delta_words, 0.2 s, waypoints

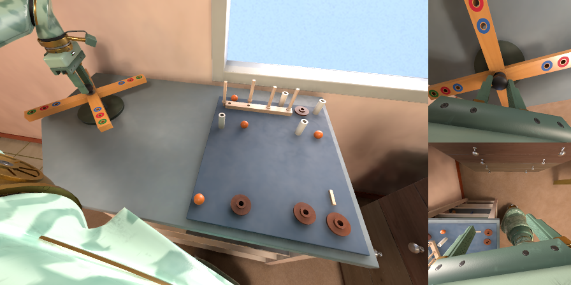R 456 176 -11, 0 100 0, 5 0 -100, 110. L -432 331 499, -1 100 0, 11 0 -99, 31. Base. Head 30 52. Camera 434, 0 79 62, 100 0 0

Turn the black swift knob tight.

R right 1 away 1 tipaway 0 L right 2 away 2 cw 29 close 6 B500500500 E497500
